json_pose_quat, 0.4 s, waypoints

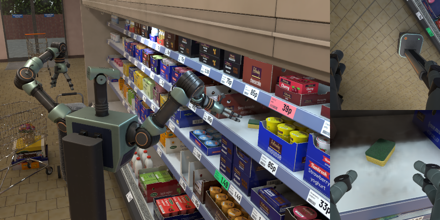R 536 -524 1425, 50 -74 -45, -81 -59 6, 91, tips 0 -55 145, 12 54 146, -12 54 146. L 323 498 1521, 0 0 -100, 0 -100 0, 126, tips 0 75 145, 12 -74 147, -12 -74 147. Camera -1235 -992 2062, 85 43 -32, 45 -89 0
{"right": {"position": [0.536, -0.524, 1.425], "rotation": [0.261, 0.765, -0.373, 0.455], "gripper": 0.091, "thumb": [0.000, -0.055, 0.145], "index": [0.012, 0.054, 0.146], "middle": [-0.012, 0.054, 0.146]}, "left": {"position": [0.323, 0.498, 1.521], "rotation": [0.000, 1.000, 0.000, -0.001], "gripper": 0.126, "thumb": [0.000, 0.075, 0.145], "index": [0.012, -0.074, 0.147], "middle": [-0.012, -0.074, 0.147]}}

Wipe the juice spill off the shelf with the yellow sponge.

{"right": {"position": [0.534, -0.521, 1.425], "rotation": [0.260, 0.766, -0.371, 0.455], "thumb": [0.000, -0.054, 0.145]}, "left": {"position": [0.324, 0.497, 1.521], "rotation": [0.000, 1.000, 0.000, 0.000]}}
